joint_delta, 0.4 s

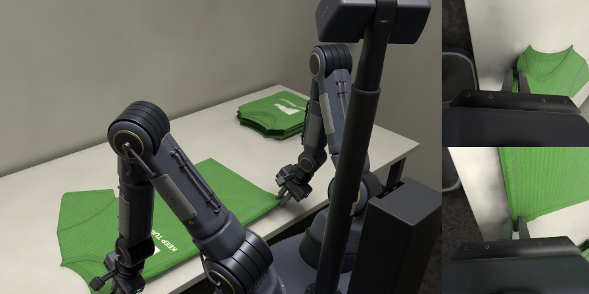R joints -9 33 -39 138 -36 -21 -77, 366 -293 27, 42 1 -91, 91 1 42, 12. L joints 8 28 -27 137 -29 -17 -92, 358 326 25, 42 1 -91, 91 1 42, 10. Torso joints 514. Base. Camera -462 745 961, 64 -59 -49, -66 -75 4

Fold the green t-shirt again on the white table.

R489467485523494510490514 L496464491523492512494515 B500500500
